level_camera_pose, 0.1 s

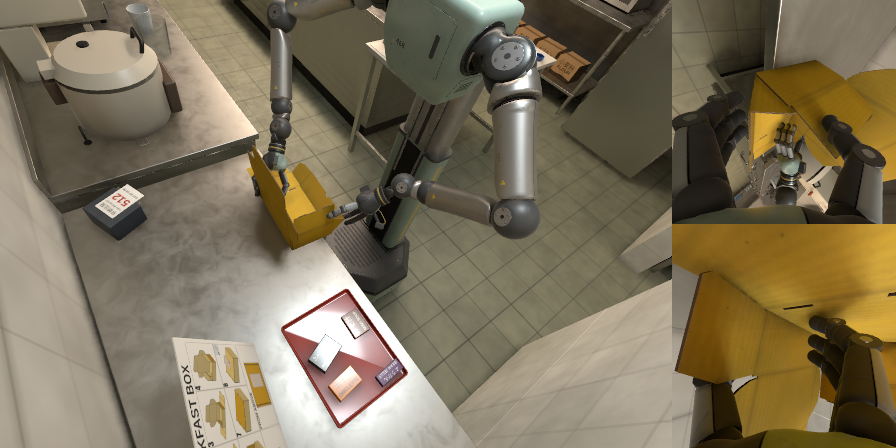R -103 938 764, -10 60 -80, 99 17 0, 56, tips 0 -38 145, 23 36 147, 0 36 146, -23 36 146. L 142 889 660, -74 67 -7, -55 -67 -50, 90, tips 0 55 145, 23 -53 147, 0 -53 147, -23 -53 146. Base. Camera 1780, 12 81 57, 99 -15 0
R474735441490560420599517500056t500500500i500500500m500500500r500500500 L536722415426567493445433450090t500500500i500500500m500500500r500500500 B500500500

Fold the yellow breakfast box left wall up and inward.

R475740442489560421598518500054t500503499i500521501 L531722417428569490446437444090t500499500
